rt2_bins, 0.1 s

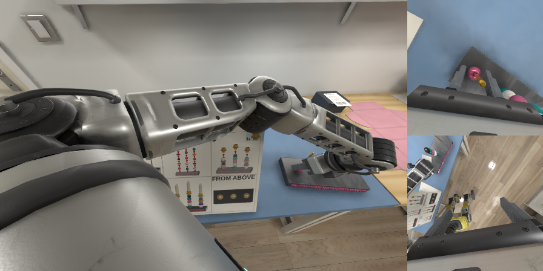R 346 -312 523, 0 0 -100, 0 -100 0, 110. L 532 -6 62, 20 37 -91, 88 -47 0, 42. Base. Head 44 48. Camera 97 55 516, 48 47 -74, 70 -72 0

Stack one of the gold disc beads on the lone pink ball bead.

0 128 128 128 128 128 128 0 130 139 141 128 128 138 158 128 128 128 128 128
